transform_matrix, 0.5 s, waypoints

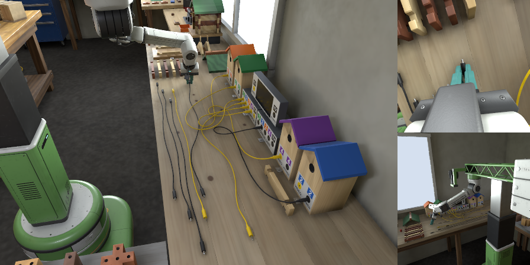R 640 456 26, 5 42 -91, 99 -12 0, 10. Base. Camera 422 -940 712, 15 79 -60, 98 -19 0
matrix: 0.112 0.992 0.052 0.640 0.901 -0.124 0.415 0.456 0.418 0.001 -0.908 0.026; gripper: 0.010
base: 0.000 0.000 0.000

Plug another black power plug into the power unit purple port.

matrix: 0.328 0.932 0.156 0.656 0.846 -0.363 0.392 0.381 0.421 0.003 -0.907 0.106; gripper: 0.000
